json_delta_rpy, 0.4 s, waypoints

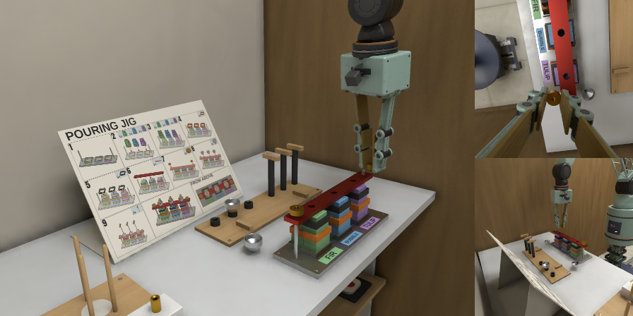R 672 -105 160, -2 -9 -100, 96 -28 0, 25. Camera 323 697 456, 66 -68 -32, -72 -69 -3

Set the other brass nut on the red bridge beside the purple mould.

{"arm": {"position": {"x": 24.9, "y": -18.3, "z": -2.4}, "rotation": {"roll": -2.2, "pitch": 0.6, "yaw": 28.2}, "grip": 0.09}}
